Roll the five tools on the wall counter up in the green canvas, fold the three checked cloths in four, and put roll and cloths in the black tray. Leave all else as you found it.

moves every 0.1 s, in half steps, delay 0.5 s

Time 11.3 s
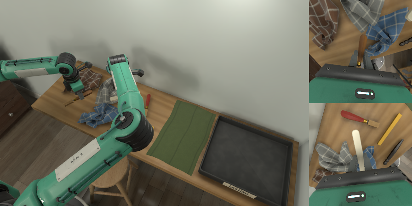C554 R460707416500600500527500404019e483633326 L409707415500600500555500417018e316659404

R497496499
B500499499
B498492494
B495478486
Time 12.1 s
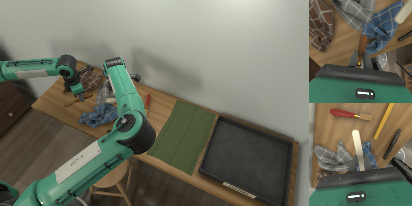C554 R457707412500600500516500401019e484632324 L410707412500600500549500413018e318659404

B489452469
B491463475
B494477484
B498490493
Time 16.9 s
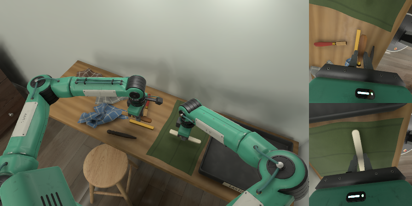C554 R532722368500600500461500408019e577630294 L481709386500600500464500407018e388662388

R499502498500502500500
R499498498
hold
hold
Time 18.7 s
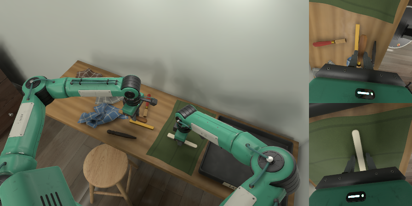C554 R530731368500600500456500410034e575633298 L477711388500600500457500410018e384663388

R505452496 L501498496
R507442495 L502498495
R509448495500496500500 L506498494
R513460495500492500500 L507498495
R517470494500482500500 L509498495
R521474495500472500500 L511498494
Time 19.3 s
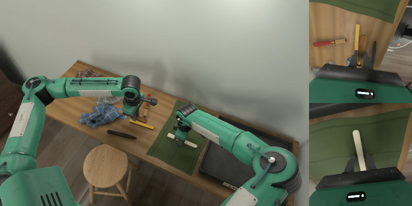C554 R531728368500600500456500410034e575632297 L477711388500600500457500410018e384663388

R527478493500466500500 L514500491
R533480493499466498503e514504485 L515500488
R536482494500466500500e513502483 L517500488
R538482493500466500500 L519500489
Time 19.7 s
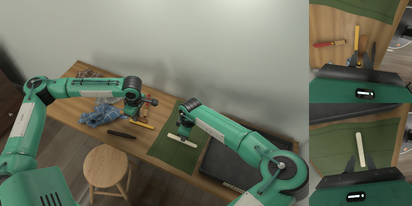C554 R534717367500600500462500407034e578628292 L479711387500600500457500410018e386663388

R542484492500466500500 L521500488
R544484493500466500500 L524500485
R546488492499468498500 L526502484
R547488490499468498503 L528502484
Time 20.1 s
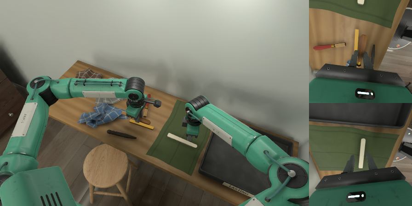C554 R539714366500600500483500401037e580628289 L482711385500600500457500410018e388664388

R546490492500468500500 L532502482e538496499
R546490492500468500500 L532502482
R546492492500466500500 L536502481
R544494493500466500500 L537502479
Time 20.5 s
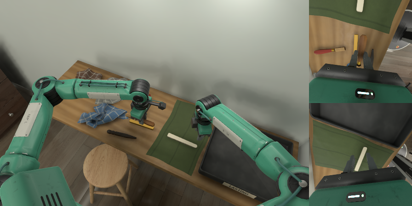C554 R550710365500600500511500401037e585630282 L487712383500600500457500410018e394664388

R542496492499466498500 L539504478
R540498492499468498500 L543506477
R536498494500466500500e506508494 L552508473
R536498494500466500500 L563512469
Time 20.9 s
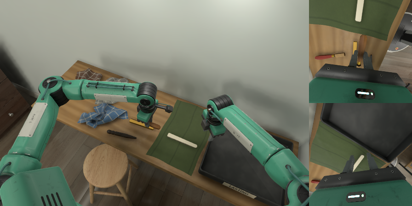C554 R560709364500600500535500406040e589632277 L495713379500600500457500410018e402664388

R539496495500468500500 L575516461
R538498493499468498500 L582520456e586510474
R532498495499470498500e505510496 L581520459e586506472
R527498497500474500500 L570518465
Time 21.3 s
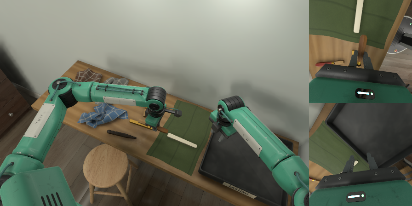C554 R567709363500600500554500416040e591634274 L503714375500600500457500410018e409664387

R518500496500480500500 L553514471
R512494498500486500500 L540504480
R505498496 L518502490
L503500497
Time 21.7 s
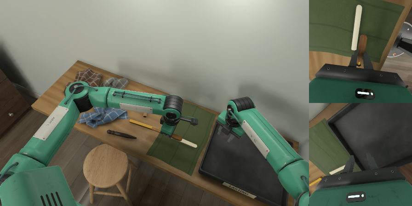C554 R576708362500600500573500431040e593635272 L519718367500600500457499410018e425666383

hold
hold
hold
hold
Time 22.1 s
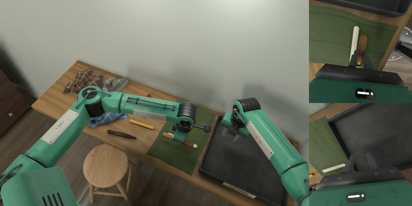C554 R580708362500600500581500441040e594637270 L530721362500600500457500410018e437667378

R496496499 L496498499
hold
hold
R496498499
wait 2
L497504499500502500500
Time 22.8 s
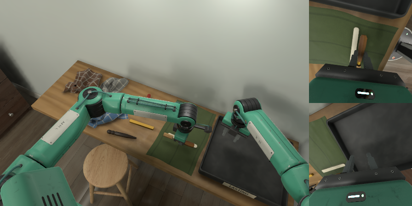C554 R580709362500600500581500441040e594637270 L530721362500600500457500410018e438668378

L501510497
L505520496
L507526495
L506528498500502500500
L506524498
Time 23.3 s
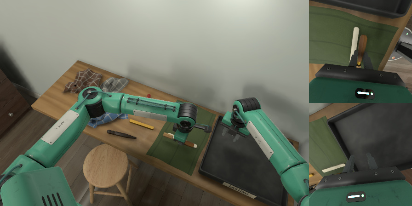C554 R580708362500600500581500441040e594637270 L530721362500600500457500410018e438668378

L504516499
L501510497
L499504498
hold
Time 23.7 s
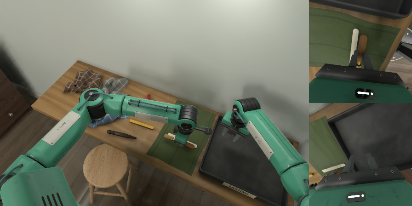C554 R580708362500600500581500441040e594637270 L531725362500600500456500410018e439670377

hold
L496498499500500500511
hold
hold
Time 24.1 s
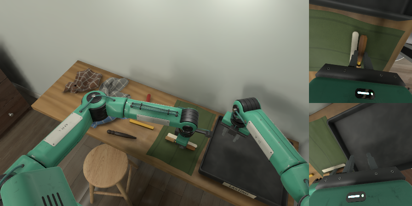C554 R580708362500600500581500441040e594637270 L533729362500600500455500411018e440672376

hold
hold
hold
L497484499
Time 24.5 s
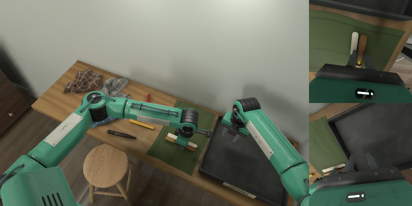C554 R580708362500600500581500441040e594637270 L533730362500600500455500411029e440672376

L496470501
L493456505e497474503
L490454508e493474505
L487462511502488499500e489480506
L486478514500474500503e491490505
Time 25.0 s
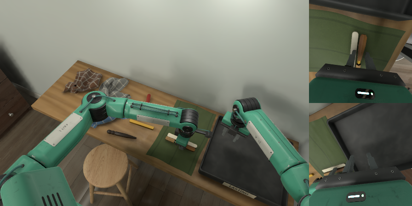C554 R580708362500600500581500441040e594637270 L533729362500600500455500411029e440672376

L483484519500466500500
L481486524500466500500
L478488527500466500500
L477488531500466500503
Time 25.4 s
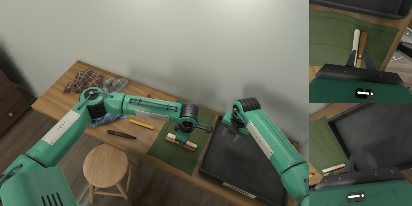C554 R580708362500600500581500441040e594637270 L532721363500600500456500410029e439668377

L474490535500466500500
L473490537500466500500
L472492540500466500500
L470492542499466498503
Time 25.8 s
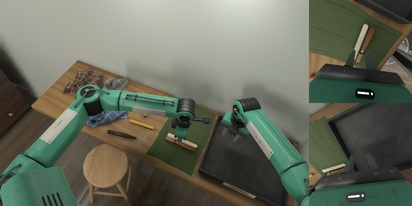C554 R580708362500600500581500441040e594637270 L528718367500600500478500402032e436666379

L470492542499466498500
L469492545500466500500e474492509
L469494545500468500500
L467494545500466500504
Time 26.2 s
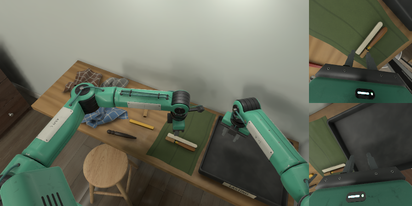C554 R580708362500600500581500441040e594637270 L523716376500600500506500400035e430665381

L467494544500466500500
L468496543500468500500
L470496540500468500500
L470498540500466500500
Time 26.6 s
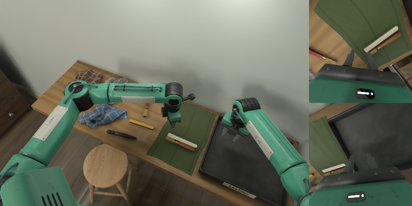C554 R580709362500600500581500441040e594637270 L518715384500600500528500404038e425665383

L472498540500466500500
L472498540500466500503
L471500538500468500500
L470502536500468500500e484500503
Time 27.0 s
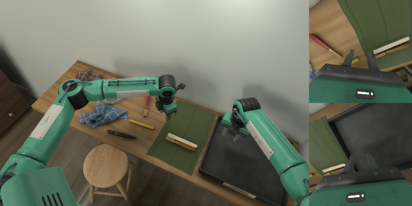C554 R580708362500600500581500441040e594637270 L511715394500600500550500414042e419665385

L470504536500466500500e484496503
L471504538502466499500e486500503
L469506538500466500500
L469506538500466500500
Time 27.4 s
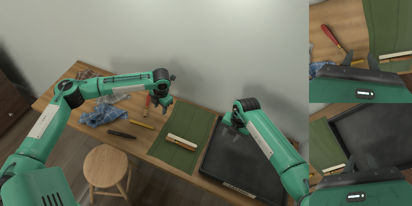C554 R580708362500600500581500441040e594637270 L506715402500600500570500429045e414665386

L469510538500468500500
L471510538500468500500
L474508535500470500500
L476508529502474499500
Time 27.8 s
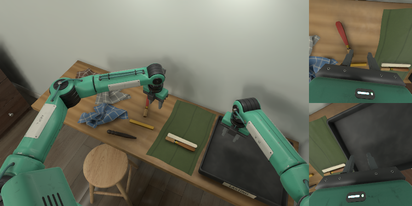C554 R580708362500600500581500441040e594637270 L500716410500600500585500448045e410665387

L480506522502480499500
L486504514500486500500
L492500507
hold
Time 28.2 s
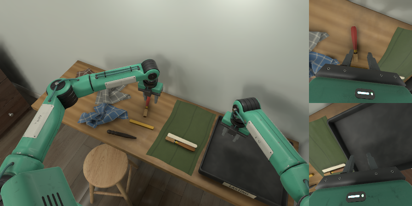C554 R580708362500600500581500441040e594637270 L493718420500600500596500472045e406667388

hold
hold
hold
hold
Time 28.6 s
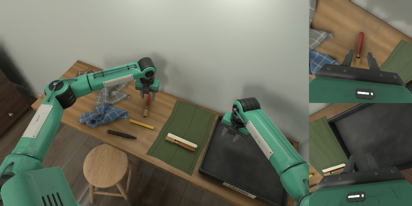C554 R580708362500600500581500441040e594637270 L491720423500600500599500483045e404667388

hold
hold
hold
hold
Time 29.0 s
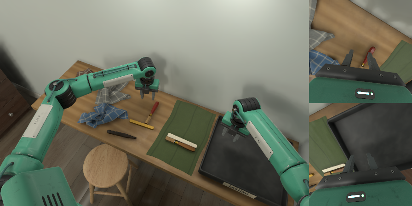C554 R580708362500600500581500441040e594637270 L491720423500600500598500483045e404667388

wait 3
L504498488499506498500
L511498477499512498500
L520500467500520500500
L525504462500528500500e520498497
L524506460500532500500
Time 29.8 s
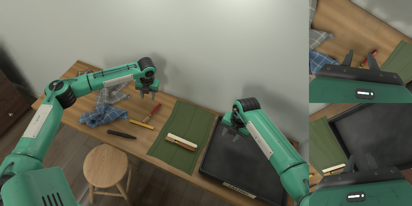C554 R580708362500600500581500441040e594637270 L491720423500600500598500483045e404667388

L520506466502530499500
L515510471500530500500
L511512477500530500497
L507518483500524500500
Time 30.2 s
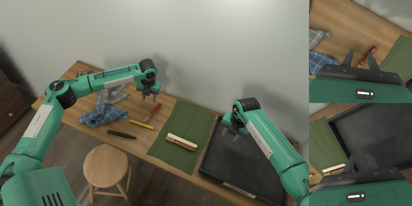C554 R580708362500600500581500441040e594637270 L494720419500600500596500472045e406668387

L503522490500518500500
L500526494500510500500
L499528496500506500500
L499526496
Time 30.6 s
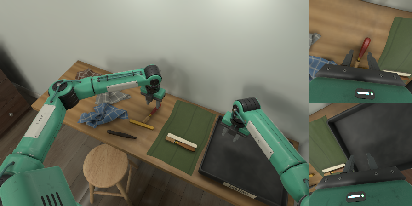C554 R580708362500600500581500441040e594637270 L498722412500600500587500451045e408668387

L497520499
hold
hold
hold
